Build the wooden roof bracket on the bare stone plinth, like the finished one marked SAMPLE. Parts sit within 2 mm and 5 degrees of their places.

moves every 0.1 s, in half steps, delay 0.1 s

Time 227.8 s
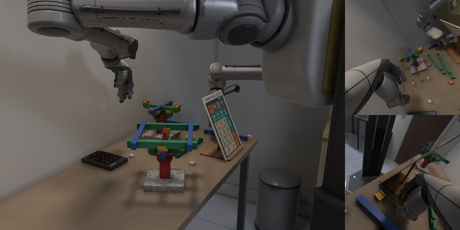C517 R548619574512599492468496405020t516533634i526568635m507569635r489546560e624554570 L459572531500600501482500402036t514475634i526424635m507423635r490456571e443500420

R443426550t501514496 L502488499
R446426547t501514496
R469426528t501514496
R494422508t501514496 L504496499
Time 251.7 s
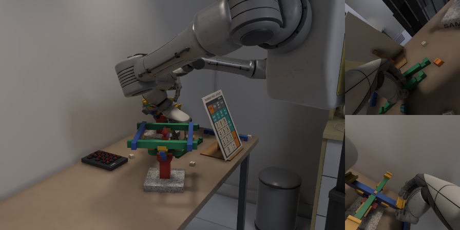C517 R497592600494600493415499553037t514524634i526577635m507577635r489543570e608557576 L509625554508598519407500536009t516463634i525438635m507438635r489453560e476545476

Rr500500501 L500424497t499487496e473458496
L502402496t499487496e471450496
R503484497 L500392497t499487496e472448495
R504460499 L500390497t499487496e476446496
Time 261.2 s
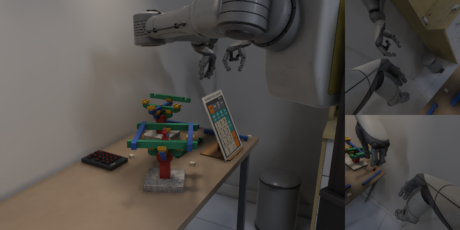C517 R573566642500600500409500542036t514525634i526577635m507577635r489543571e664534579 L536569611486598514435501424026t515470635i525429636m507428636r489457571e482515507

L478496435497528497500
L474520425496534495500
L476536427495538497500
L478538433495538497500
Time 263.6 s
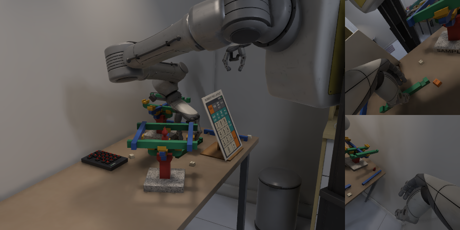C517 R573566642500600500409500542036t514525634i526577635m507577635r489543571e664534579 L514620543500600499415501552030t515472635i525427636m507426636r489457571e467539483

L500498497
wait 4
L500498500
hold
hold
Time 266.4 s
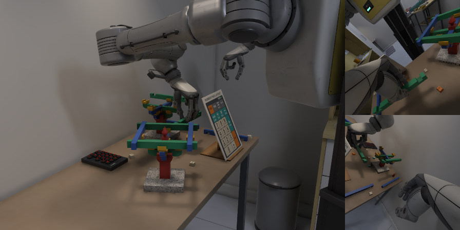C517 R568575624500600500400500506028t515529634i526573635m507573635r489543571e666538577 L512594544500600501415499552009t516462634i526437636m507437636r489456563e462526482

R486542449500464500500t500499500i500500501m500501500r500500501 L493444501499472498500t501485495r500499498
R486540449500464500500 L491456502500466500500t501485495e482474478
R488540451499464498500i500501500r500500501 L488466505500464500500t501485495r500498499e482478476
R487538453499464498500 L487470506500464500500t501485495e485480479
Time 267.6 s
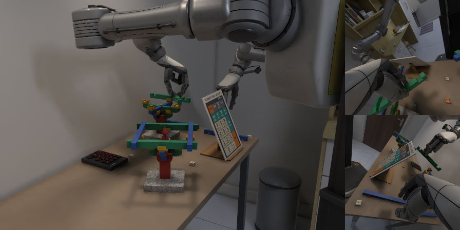C517 R560605593500600501430500429030t515528634i525573635m507574635r489543571e653552574 L502575551499600501403499475009t516462634i526437636m507437636r489454560e451512465

R488554451499466498500 L476496515503464500500t501485495e494492487
R489558455500466500500 L476498515503464500500t501485495i498508497e494490487
R492556468500474500500 L476498515501464502500t501485495
R498544481500484500500 L476500515501464502500t501485495
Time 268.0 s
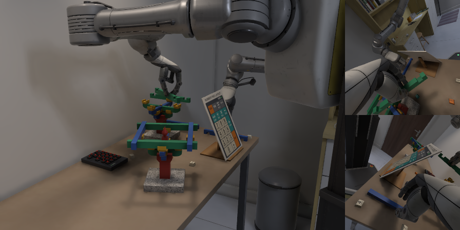C517 R557616584500600500447500415030t515528634i525573635m507574635r489543571e647556572 L497575554498600501412499453009t516462634i525437635m507437636r489454560e449511462

R500524490 L476500515501464502500t501485495m499507497
L476502515501464502500t501485495
R502500499 L476504518501464502500t501485495
L474506516501464502500t501485496
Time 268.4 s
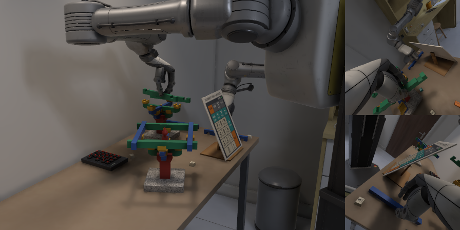C517 R557620583500600500451500413030t515528634i525573635m507574635r489543571e644558571 L492576558498600501428499431009t516462634i525437635m507437636r489454560e448510459

R502498499 L474514516501464502500t501485496
L474520516501464502500t501485495
L482528512501474502500t501485495i499507498
L489532506501484502500t501485495
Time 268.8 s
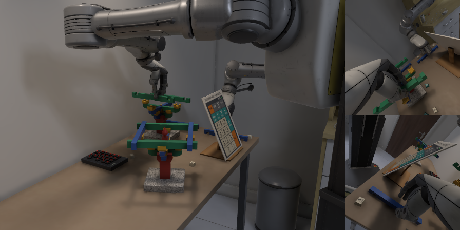C517 R557621583500600500451500413030t515528634i525573635m507574635r489543571e644558571 L486580561497600500448498414009t516463635i525437635m507437636r489454560e448512458

L497522500501492502500t501485495e504512507
Lt500485495i499508497
Lt500486495
Lt500486495
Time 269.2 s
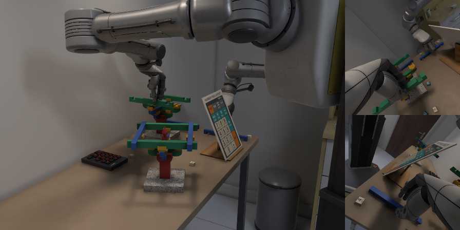C517 R557621583500600500451500413030t515528634i525573635m507574635r489543571e644558571 L485584562497600500453498412009t516462635i525437635m507437636r489453560e448514458

L502498499t500485495
Lt500485495i499507498
R502504499t501504500i500497500m500497500 L502502499502502499500t500485495
R502516499t501506500i500495500m500496500 L502506499503504497500t500485495
R502522499i500495500m500496500 L502508499t500485495
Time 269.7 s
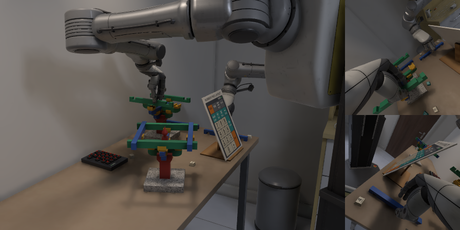C517 R557621583500600500451500413029t515528634i525573635m507573635r489543571e644558571 L485584562497600500452499412009t516463634i526437636m507437636r489453560e448515458

R500520500500498500500t501504500i500495500m500496500 Lt500485495
R502514499t501504500i500495500m500496500 Lt500485495
Rt501504500i500495500m500496500 Lt500485495
Rt501504500i500495500m500495500 Lt500485495i498507497
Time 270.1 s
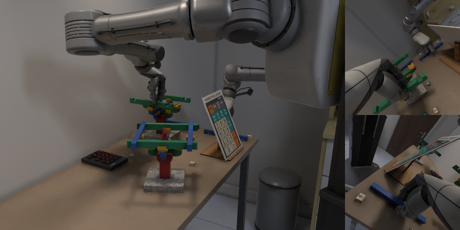C517 R556625583500600500452500412016t516535634i525566636m507568635r489543571e642560570 L485585562498600501451500413009t516463634i526437636m507437636r489454560e448515457

Rt500499500i500499500m500495500 Lt500485495
Rt500499500m500495500 Lt500485495
Rt500503499i500497499m500499500 Lt500485495
Rt501511498i499494499m500499499r500500498 Lt500485495
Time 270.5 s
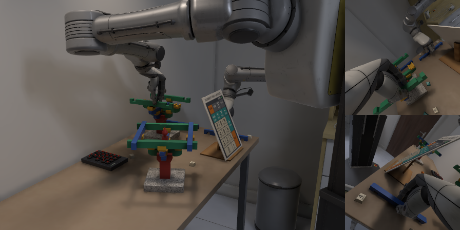C517 R557626583500600500452500412013t516534635i525563636m507563635r489543571e643560570 L485585562498600501451500413009t516463634i525437635m507437636r489453560e448515457

Rt502516496i499492498m499497498r500500497 Lt500485495
Rt502516495i499492497m499495497r500500497 Lt500485495
Rt502516495i499490497m499493497r500500497 Lt500485495
Rt501515495r500500497 Lt500485495
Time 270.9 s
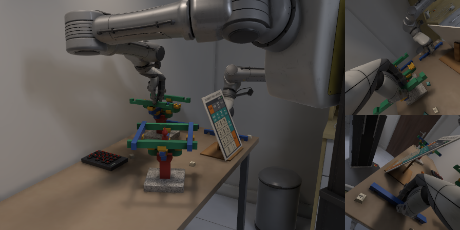C517 R557626583500600500452500412010t516537634i526562636m507563635r489543569e643560570 L485585562498600501451500413009t516463634i525437635m507437636r489454560e448515457

Rt501515495r500500497 L503498497t500485495
R503500500t501515495r500500497 Lt500485495
Rt501515495r500501497 L503498497t499485495
Rt501516495r500501497 Lt499485495
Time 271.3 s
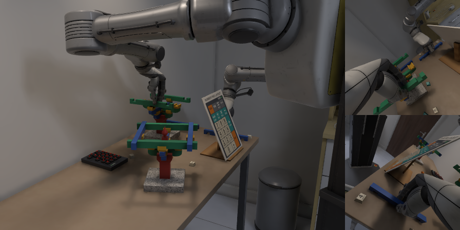C517 R557626583500600500452500412009t516537634i527562636m506563635r489543565e643560570 L485585562498600501451500413009t516463634i525437635m507437636r489454560e448515457

Rt501516495 Lt499485495
Rt502516495i497491496r500501498 Lt499485495
Rt502516495 L502502499502502499500t499485495
Rt502516495r500501499 L503504497t499485495
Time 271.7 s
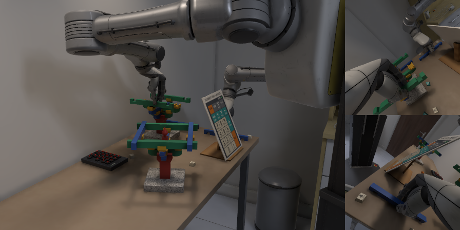C517 R557626583500600500452500412009t516537634i526562636m506563635r489544562e643560570 L485585562498600501451500413009t516463634i525437635m507437636r489453560e448515457

Rt502516495r500502499 L502506496500502500500t499485495
Rt501516495 L500506497t499485495
Rt501516495 L502504499t499485495
Rt501516495 L502504499t499485495
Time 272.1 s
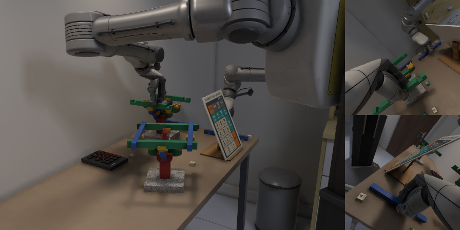C517 R557626583500600500452500412009t516537634i525562636m506563635r489547560e643560570 L485587562498600502450501413009t516463634i525437635m507437636r489453560e448516457

Rt501516495 L503502500t499485495
Rt501516495 L503500500t499485495
Rt501516495m500494498 Lt499485495
Rt501516495 Lt499485495
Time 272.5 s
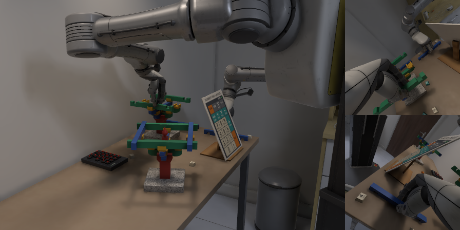C517 R557626583500600500452500412009t516537634i525562636m506563635r489547560e643560570 L485588562498600502450501413009t516463634i525437635m507437636r489453560e449517457

Rt501516495 Lt498485495
Rt501516495 Lt498485495
Rt501516495 Lt498485495
Rt501516495 Lt498485495
R502492499t501516495 Lt499490497i499505499m500505498
R500464503t501516495 Lt500497499i500501499m500501499
R496432508t501515495 Lt500501500i500499500m500499500
R491408515t501515495
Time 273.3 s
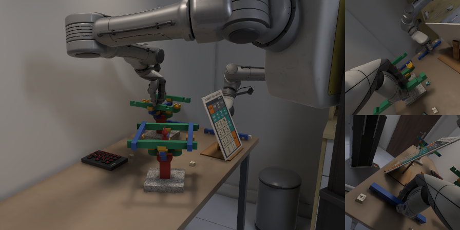C517 R557623583500600500452500412009t516537634i525562636m507563635r489547560e643559570 L485588562498600502450501413010t516463634i525437635m507437636r489453560e449517457

R488396520t501516495 Lt500501500i500499500m500499500
R488392523t501515495 Li500499500m500499500
R488394523500504500500t501515495e485446528 Lt500503500i500497500m500497500
R488404520500514500500t501515495e494452524 Lt499506500i500493500m500493500r500501503
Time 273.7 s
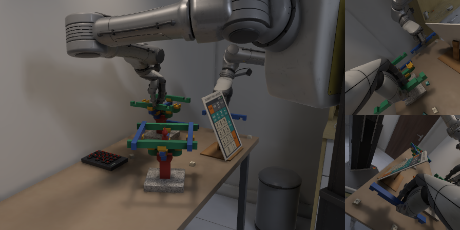C517 R554599588500600500451500413009t516537634i525562636m507563635r489547560e642547577 L485588562498600502450501413014t516465634i525435635m507435636r489453560e449517457

R487416519500524500500t501515495 L502492499t499505500i500494500r500503507
R482430515498530501500t501515495 L501470494501498502500i500497500r500503507
R476442518498536501500t500515495 L493450485501496502500r500501507
R466454515500538500500t500515495 L474448462500488500500m500500499r500500504
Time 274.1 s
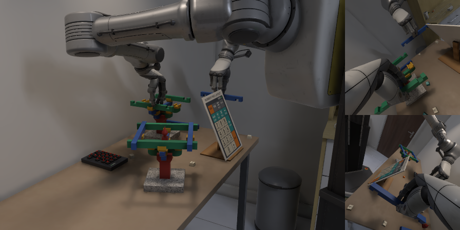C517 R550582593500600500436500423009t516537634i525562636m507563635r489547560e643540580 L485584562498600502451501413025t515470634i525429635m507429636r489457567e448514455

R457464514500538500500t500515495m500494497 L455458439499482498500r500500503
R453476513500538500500t500516495 L445474424499478498500
R451486512501538502500t500516495 L441484422499476498500
R451492510501538502500t500515495 L442490423497476497500
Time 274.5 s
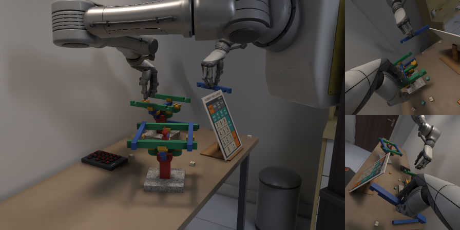C517 R541575596501600499417500445009t516537634i525562636m507563635r489547560e639539581 L474576548498600502464501407025t515470634i525429635m507429635r489457571e444508438

R451496507501538502500t500515495 L443494422499476498500e496472423
R452498498501538502500t500515495 L443498422499474498500
R451498491501538502500t500515495 L443500422499476498500
R453498481501538502500t500515495 L447508427499478498500
